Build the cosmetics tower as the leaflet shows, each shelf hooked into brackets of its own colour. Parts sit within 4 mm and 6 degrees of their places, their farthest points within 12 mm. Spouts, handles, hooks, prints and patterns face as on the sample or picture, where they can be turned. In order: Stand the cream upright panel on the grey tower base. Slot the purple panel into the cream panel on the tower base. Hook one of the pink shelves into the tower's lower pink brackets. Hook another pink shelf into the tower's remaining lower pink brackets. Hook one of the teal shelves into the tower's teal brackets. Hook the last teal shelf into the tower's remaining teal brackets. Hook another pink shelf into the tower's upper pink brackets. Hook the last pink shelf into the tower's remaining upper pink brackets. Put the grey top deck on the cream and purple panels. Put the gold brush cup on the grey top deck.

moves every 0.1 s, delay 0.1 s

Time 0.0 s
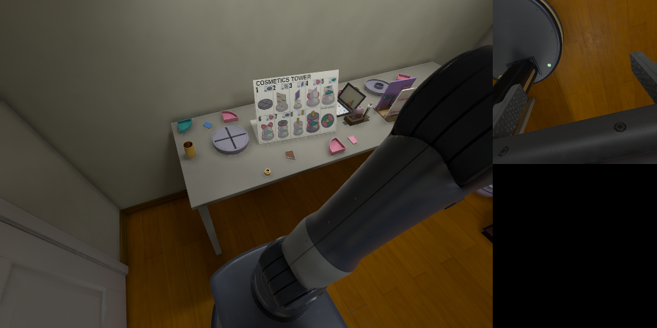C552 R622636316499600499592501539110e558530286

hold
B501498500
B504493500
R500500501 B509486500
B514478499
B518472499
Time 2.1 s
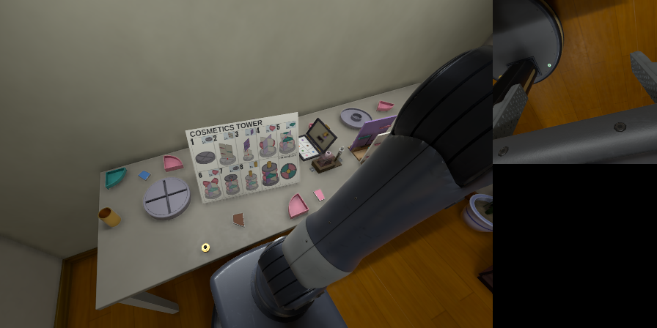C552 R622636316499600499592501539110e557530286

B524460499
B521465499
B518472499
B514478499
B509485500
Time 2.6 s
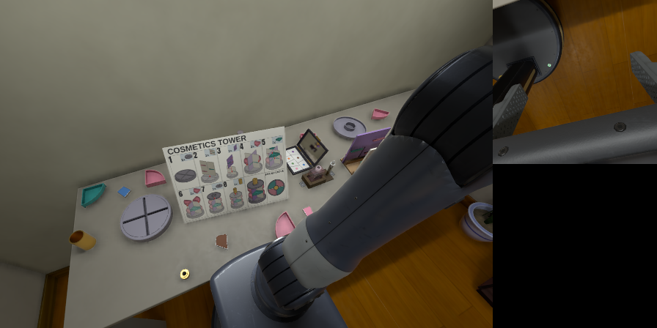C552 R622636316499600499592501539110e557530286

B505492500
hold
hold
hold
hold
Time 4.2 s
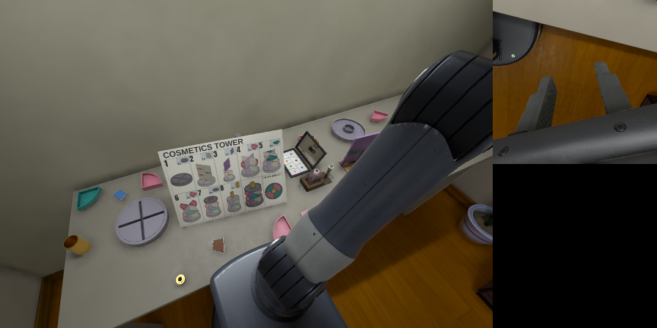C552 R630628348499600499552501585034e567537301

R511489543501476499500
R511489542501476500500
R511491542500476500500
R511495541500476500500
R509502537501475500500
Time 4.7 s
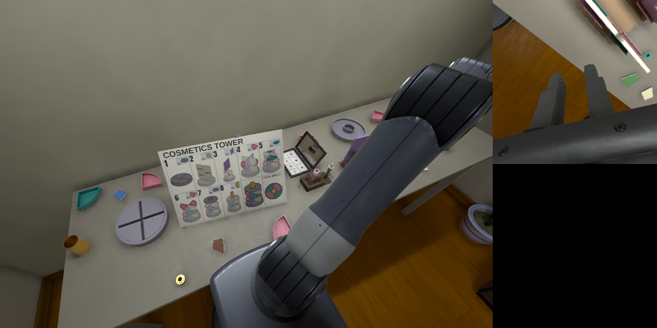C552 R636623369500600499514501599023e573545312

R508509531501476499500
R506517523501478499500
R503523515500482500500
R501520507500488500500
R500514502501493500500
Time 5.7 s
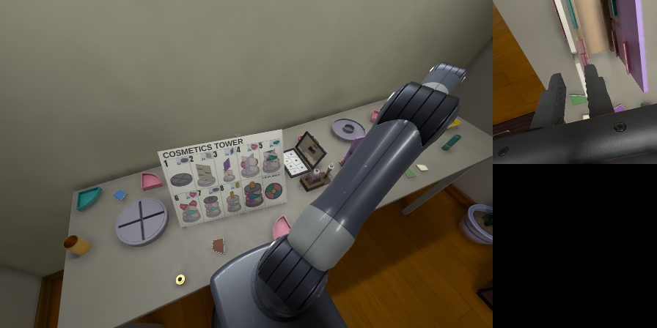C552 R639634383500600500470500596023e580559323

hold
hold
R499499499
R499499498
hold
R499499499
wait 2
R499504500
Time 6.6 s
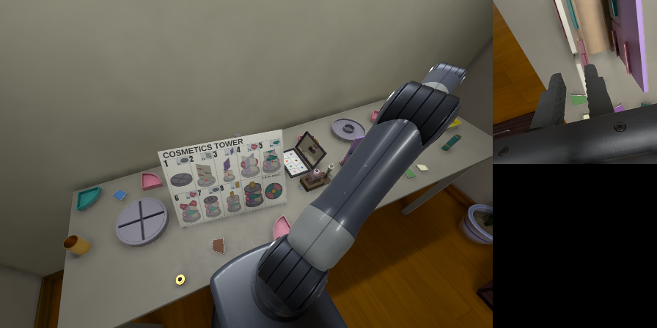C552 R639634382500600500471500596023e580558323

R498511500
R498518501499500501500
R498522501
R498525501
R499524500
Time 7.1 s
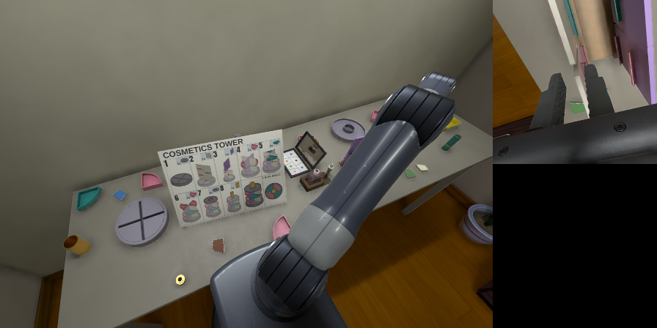C552 R638644383499600499470501596023e581561325

R499524499
R499522499
R500515500
R500510500
R499504499
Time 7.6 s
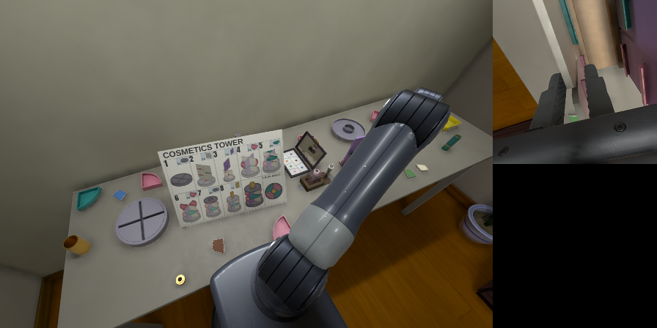C552 R638655383499600499471501596023e583565327

R499501499
hold
R499499500500500500478
hold
hold
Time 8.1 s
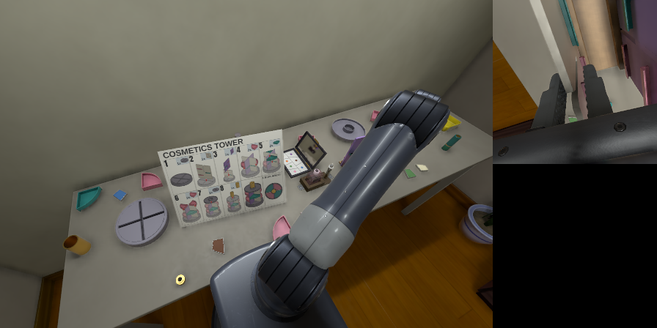C552 R638655383499600499471501596012e583565327

R500499499
hold
hold
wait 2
R499492499
R499483499
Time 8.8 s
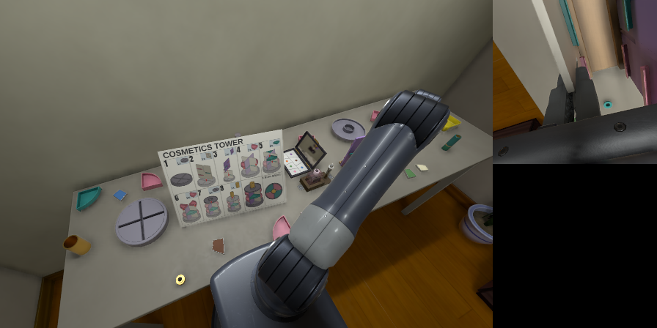C552 R638655383499600499470501596006e583565327

R499470499
R498462499
R492459497
R483462493500501500500
R471464489500503500500
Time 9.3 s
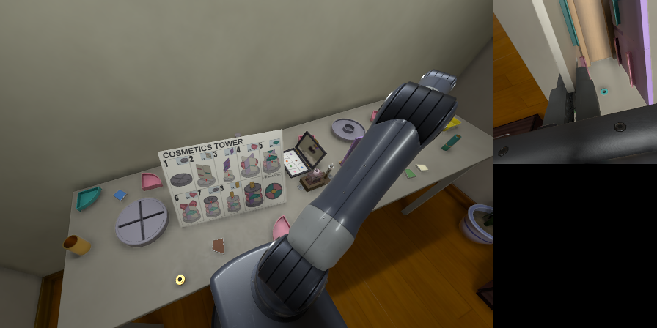C552 R636638382499600499471501596006e580559324

R460464485500504500500
R453469483500505500500
R450475482500507500500
R447479482500508500500
R447482482500507501500
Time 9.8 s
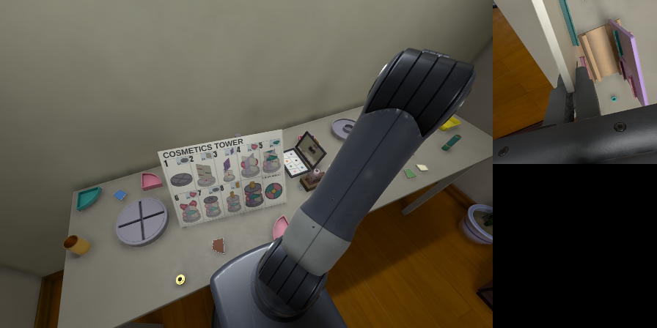C552 R611621373500600499482501598006e559538310

R446485482500507501500
R445486482500508501500
R446487482500508500500
R447488482499508500500
R445488482499509501500
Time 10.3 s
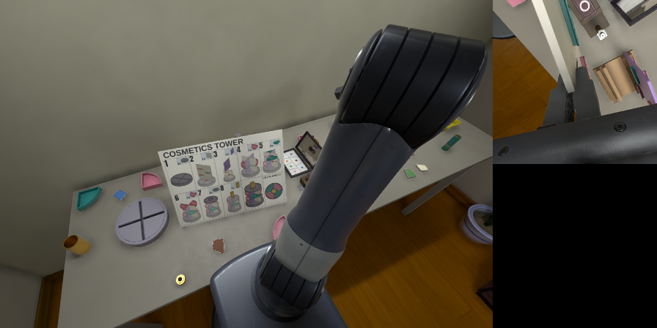C552 R582614364500600499496501600006e542528294

R445489482500509501500
R444490481500508500500
R446492482500508500500
R446493482500508501500
R445493482500508501500
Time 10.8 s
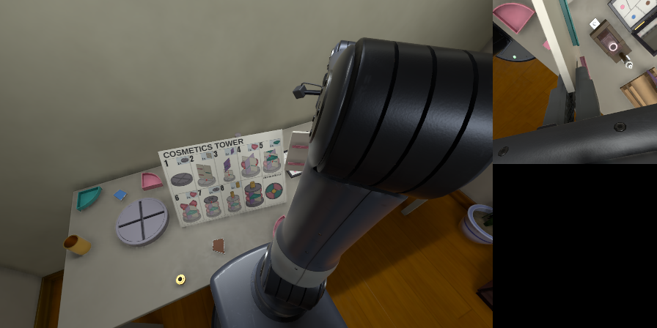C552 R555609355500600499511501599006e532525279

R446494483500508501500
R445495482500509501500
R444495482500509501500
R446496483499508501500
R445498483499508501500
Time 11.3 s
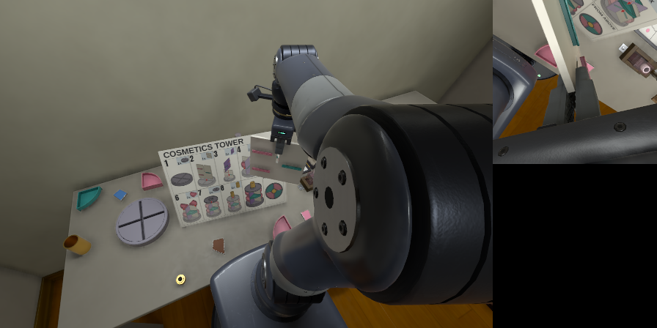C552 R526606345500600500526500596006e530525264

R445498483500509501500
R444498482500509501500
R445499483500509501500
R444500484499509501500
R444501485499509501500
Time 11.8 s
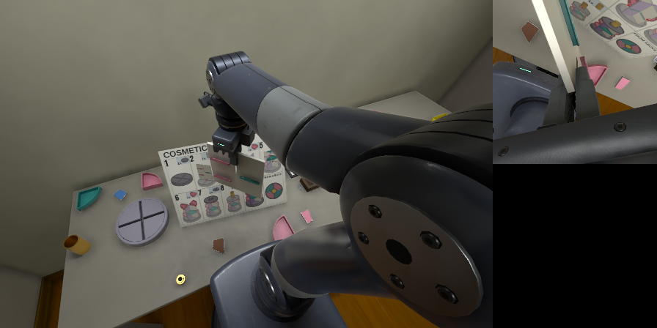C552 R493606334500600500543500590006e536525264

R443502487500509501500
R443503488500510501500
R443505489499510501500
R441507491499510501500
R443509494500511501500
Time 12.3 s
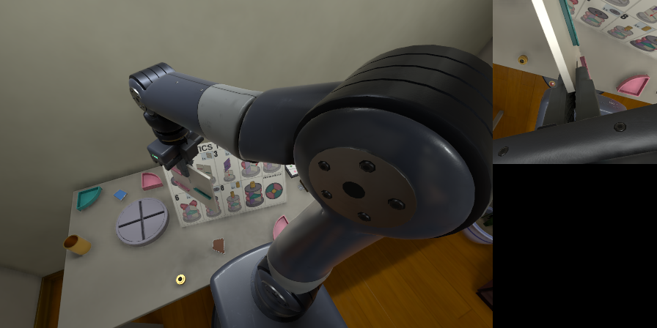C552 R466608327500600499557500582006e530524274

R443512496500512501500
R444516499500512501500
R444519502500512501500
R446522505500513500500
R447526507499513500500
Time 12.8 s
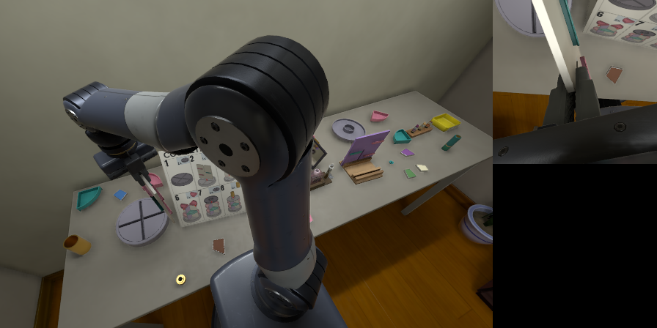C552 R434618326500600500576500565006e504529288

R449530508500515501500
R453532508500516501500
R464532506500515501500
R474532505500514501500
R485526503500510500500
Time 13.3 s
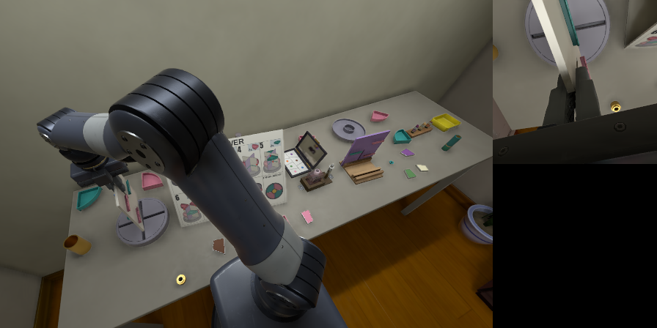C552 R412635329500600500591500542006e483541296

R493518502500505500500
R499509501
hold
hold
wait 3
R503499500
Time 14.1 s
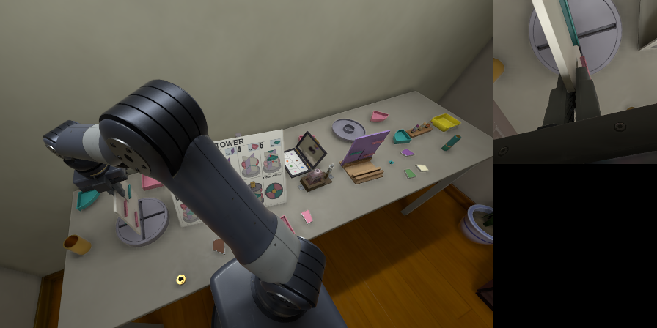C552 R410641330500600500592500538006e480543297

hold
hold
hold
R501505499
R500511498500501500500
R500515498
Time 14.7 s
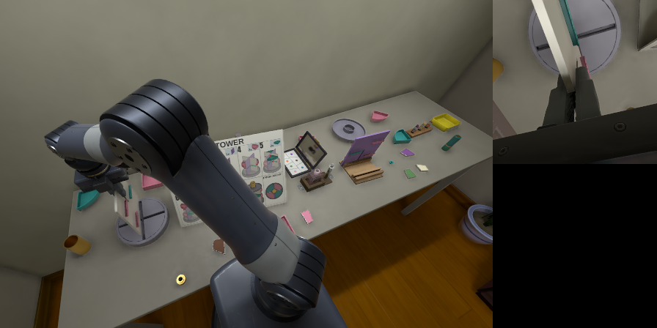C552 R411642330500600500592500538006e480543297

R499515498501500500500
R500513499
R501509499
R502507500
R501507500
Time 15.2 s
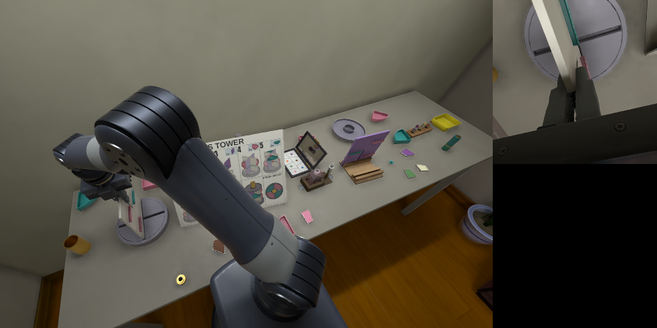C552 R410650329500600501593499538006e477546298

R501508500
R501508500
R501508500
R501507500
hold
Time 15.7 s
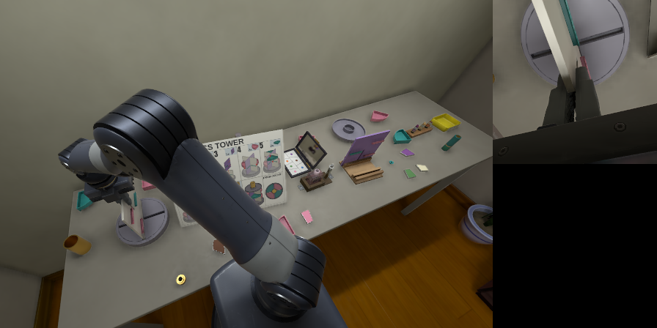C552 R410653329500600500593499538006e475548299

R501508500
hold
hold
R501503500
R501500500500500500512
R501499500
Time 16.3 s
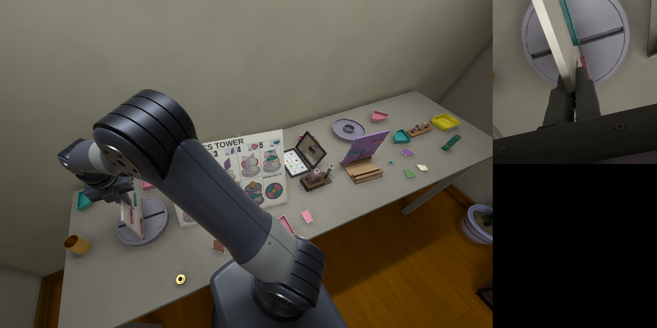C552 R410653329501600500593499538011e475548299

hold
hold
hold
hold
R502493499
R502485499
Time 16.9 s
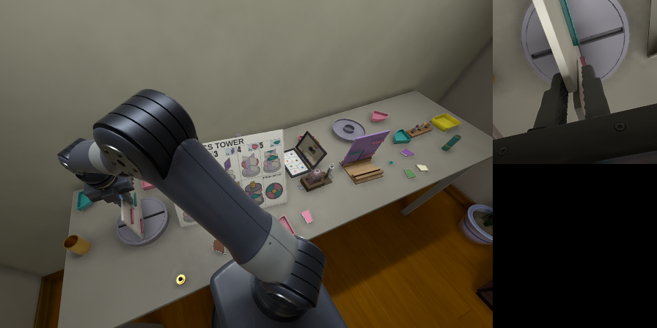C552 R410653329501600501593499538018e475547299

R501475500
R502469500500501500500
R506468501500503500500
R512472503500505500504
R526478508500508500500
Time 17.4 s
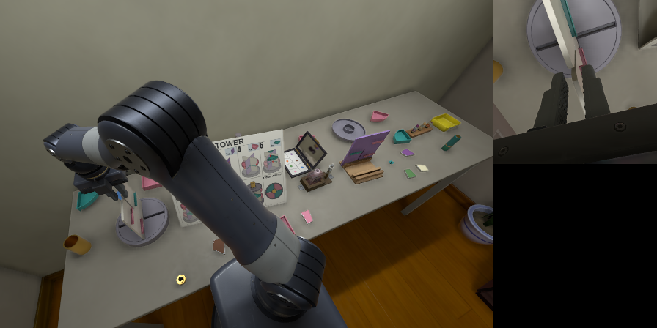C552 R412639329500600501594499535018e482542296

R540482512500510500500
R550489515500511500500
R552494516500511500500
R552496517500511500500
R553497517500510500500
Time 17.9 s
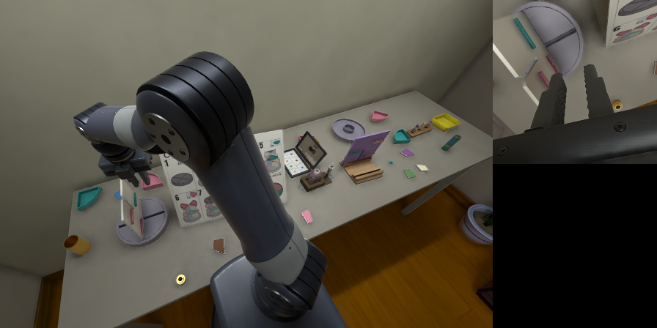C552 R431632336500600501598500518022e496534295

R554498517500510500500
R553498516500511500500
R553498517500511499500
R552498517500510499500
R552498517500510500500
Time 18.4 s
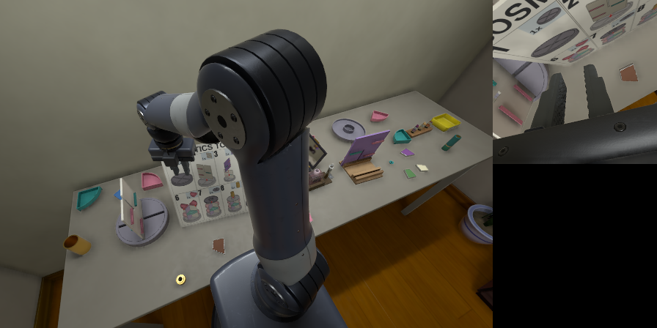C552 R463631346500600500600500497022e514528292

R552498517500510500500
R552498517500510499500
R553498517500511499500
R552497517501511499500
R553498517501510499500
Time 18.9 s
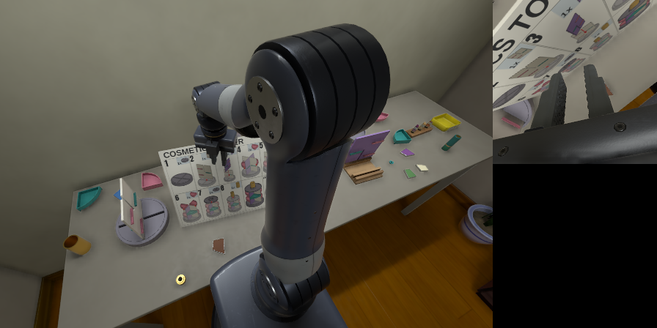C552 R488630354499600500598501479022e521526290

R552498517500510500500
R553498518500511500500
R552498518500510499500
R553497518500510499500
R552497518500510499500
